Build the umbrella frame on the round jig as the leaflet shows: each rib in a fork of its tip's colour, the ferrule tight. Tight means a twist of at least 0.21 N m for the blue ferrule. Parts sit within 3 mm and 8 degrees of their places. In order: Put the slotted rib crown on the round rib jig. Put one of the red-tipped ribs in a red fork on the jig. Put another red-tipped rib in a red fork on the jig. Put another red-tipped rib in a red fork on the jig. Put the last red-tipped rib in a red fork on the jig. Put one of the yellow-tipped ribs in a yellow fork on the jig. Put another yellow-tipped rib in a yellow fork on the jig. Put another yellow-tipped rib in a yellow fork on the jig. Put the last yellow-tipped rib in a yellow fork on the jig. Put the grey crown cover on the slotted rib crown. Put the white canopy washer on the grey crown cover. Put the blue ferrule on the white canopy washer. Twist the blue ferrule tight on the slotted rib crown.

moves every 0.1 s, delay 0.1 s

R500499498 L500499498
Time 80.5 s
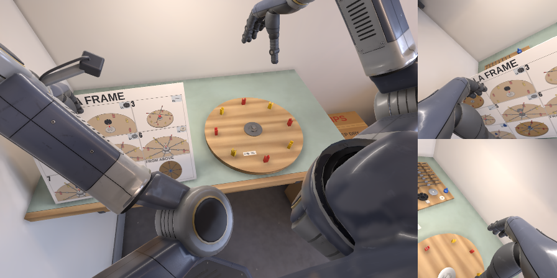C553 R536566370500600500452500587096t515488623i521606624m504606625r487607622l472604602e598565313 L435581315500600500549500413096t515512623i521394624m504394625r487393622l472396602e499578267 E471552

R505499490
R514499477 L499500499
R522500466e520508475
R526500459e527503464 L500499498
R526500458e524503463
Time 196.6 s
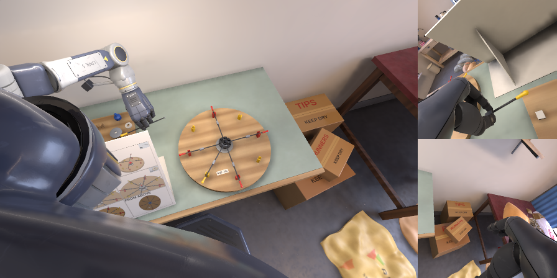C563 R630562262500600500542500591096t515488623i521606624m504606625r487607622l472604602e623565182 L450652340502600497461503592000t515463624i516445626m506455565r490458558l479459553e408570312 E525562

L551499502500530500500
L551499502499529500500
L552499502499528500500
L553500502500527500500
L553500502500525500500
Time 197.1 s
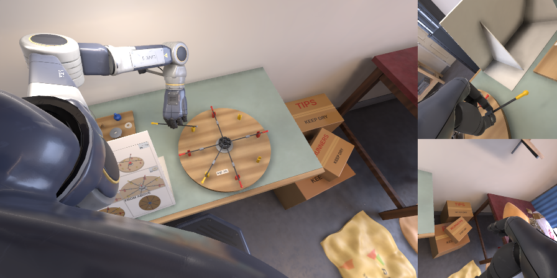C563 R630562261500600500542500591096t515488623i521606624m504606625r487607622l472604602e623565182 L478652341499600495515505599000t515463624i516445626m506455565r490458558l479459553e436571330 E525562

L547506501500522500500
L536516501500518500500
L522524500500513500500
L508527500
L500521500501502499500
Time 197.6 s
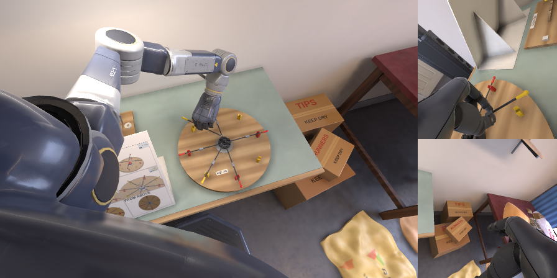C563 R630563261500600500542500591096t515488623i521606624m504606625r487607622l472604602e622565182 L497658342497600495546506589000t515463624i516445626m506455565r490458558l479459553e457575334 E525562

L498510499
hold
hold
hold
L498502500500497500500
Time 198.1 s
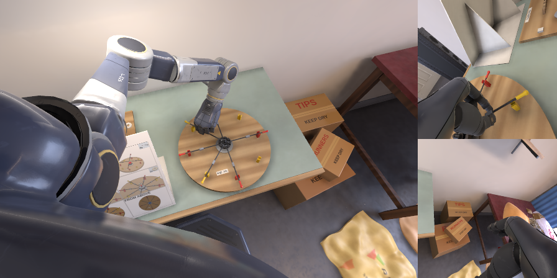C563 R630562261500600500542500591096t515488623i521606624m504606625r487607622l472604602e622565182 L498664342498600496548505588000t515463624i516445626m506455565r490458558l479459553e459578333 E525562

L497506501500495500500
L498507500500496500500
L499505499
L499504500
L499504500
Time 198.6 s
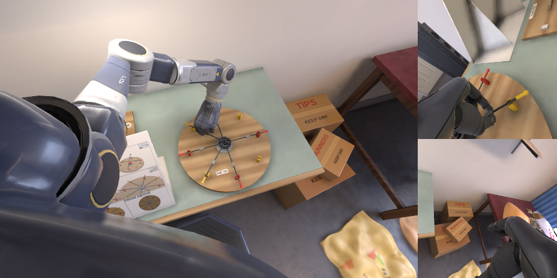C563 R630562261500600500542500591096t515488623i521606624m504606625r487607622l472604602e622565182 L498667343498600495543505590000t515463624i516445626m506455565r490458558l479459553e460580332 E525562

hold
hold
hold
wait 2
L498500499
hold
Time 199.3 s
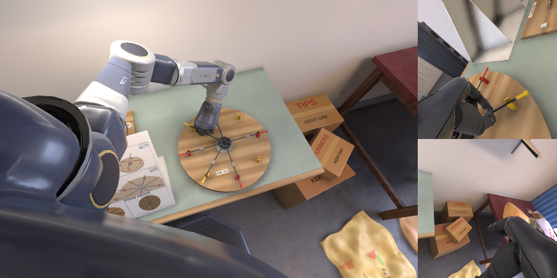C563 R630562261500600500542500591096t515488623i521606624m504606625r487607622l472604602e622565182 L498668343498600496543505590000t515463624i516445626m506455565r490458558l479459553e460580332 E525562

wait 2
Lt501497499i501504499
Lt499500500i500501500
Lt500502500i500499500
Lt500503500i499497500
Lt500504500i499496500
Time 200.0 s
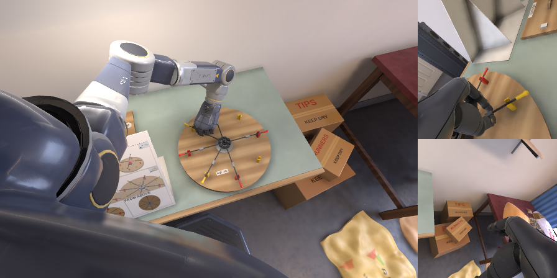C563 R630562261500600500542500591096t515488623i521606624m504606625r487607622l472604602e622565182 L497668343498600496543505590000t514465625i516444626m506455565r490458558l479459553e460580332 E525562

Lt500505500i499493500m500500502r500500502l500500502
Lt500503500i499495499m500499503r500502503l500501504
Lt501501500i500497499m500501506r500503504
Lm500501505r500502503l500500503
Lm500500503r500500502l500500502
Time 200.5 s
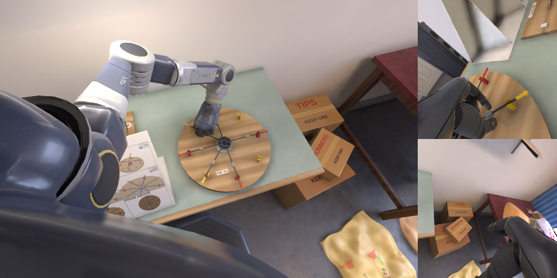C563 R630562261500600500542500591096t515488623i521606624m504606625r487607622l472604602e622565182 L497668343498600496543505590007t515469625i516438625m507456571r490461562l478460557e460580332 E525562

Lm500500502r500500502
Lr500500502l501500501
Lr500500502l501500501
Lm500500501
Lr500499501l500501501
L499491499t500497499i500501499r500499501
L498476499t501489497i501509497m500501499r500499499l500500499
L489466496t500497499i500501500m500501501r500500501l501500500
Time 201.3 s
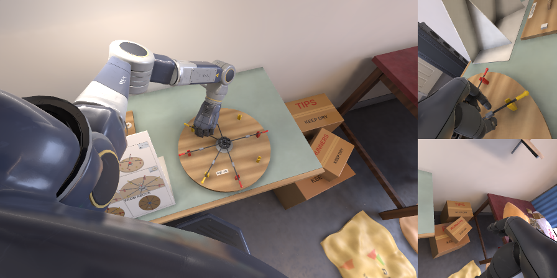C563 R630563261500600500542500591096t515488623i521606624m504606625r487607622l472604602e622565182 L497665342498600496543505590005t515467624i516438625m507456574r490460566l478461559e457577333 E525562

L474465488t501490497i501509498m500500499r500500499l501500499
L459473482t502482493i503516493m500500497r500500497l500500498e450484495
L447487477t502477490i504522490r500500497l500500497e444491487
L441497475t499508503i499493503m500500502r500500502l500500502
L440500476t499507502i499495502m500500501r500500501l500500501
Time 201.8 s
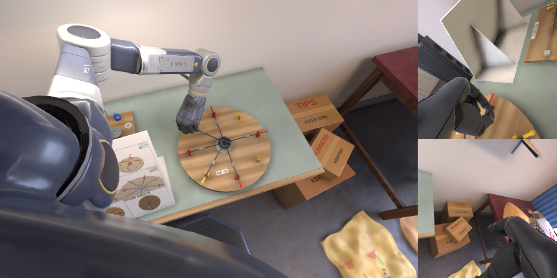C563 R630562261500600500542500591096t515488623i521606624m504606625r487607622l472604602e622565182 L481652336498600496543504590000t516457621i517447622m507456571r490460563l479461557e437570331 E525562

L440500477t499510503i498493503m499500503r500500502l500500502
L440500477i499496501r500500501l500500501
L440500479499502500500t500503501
L439500481500505500500
L438500483500508500500
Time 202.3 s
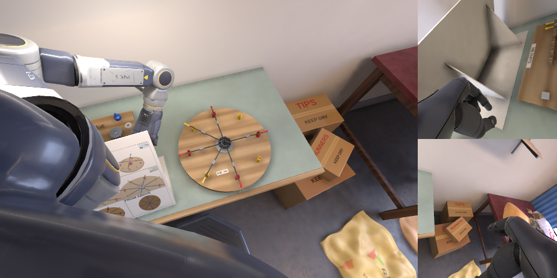C563 R630562261500600500542500591096t515488623i521606624m504606625r487607622l472604602e623565182 L449652323498600496544504590003t515466624i516440625m506457574r490460566l479461559e410563315 E525562

L438499485500512500500
L438499488501515500500e477480468
L438500490501517500500e480482467
L438500493501518500500e485479471
L438499498501519500500e489479474
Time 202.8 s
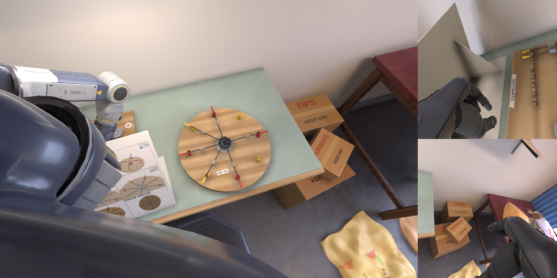C563 R630562262500600500542500591096t515488623i521606624m504606625r487607622l472604602e623565182 L412652316499600498567503575003t515466624i516440625m506457574r490460566l479461559e394550294 E525562

L438499503501519500500e492482477
L439500508501519500500e494487480
L440499516501519499500e495493483
L442500523501518499500
L448505526501515500500
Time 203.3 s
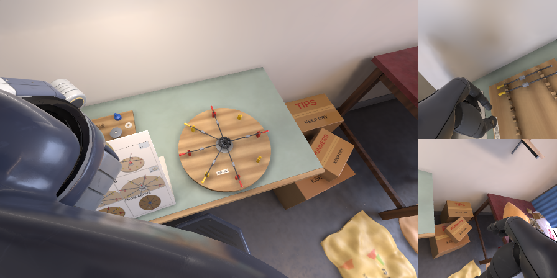C563 R630562262500600500542500591096t515488623i521606624m504606625r487607622l472604602e623565182 L382653319500600499587501550003t515466624i516440625m506457574r490460566l479461559e391544284 E525562

L457515526501513500500e498520501
L471525520501510500500e497534500
Re500500500 L486531509501506500500e499533501
L497526503501503500500e501523503
L501513501
